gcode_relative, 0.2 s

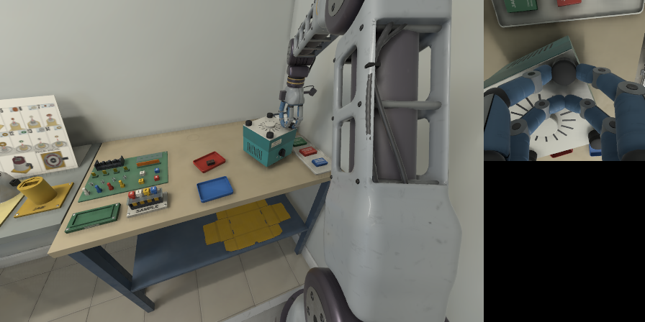R 881 -232 169, 0 0 -100, -100 7 0, 22, tips 18 -19 147, 18 19 146, -18 6 142, -18 -5 142. Base. Head -19 39. Camera 321 162 503, 74 -26 -63, -33 -94 0

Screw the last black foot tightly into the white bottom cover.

G91 G1 X1.4 Y-0.2 Z0.0 A0.0 B0.0 C-4.8 S6.9
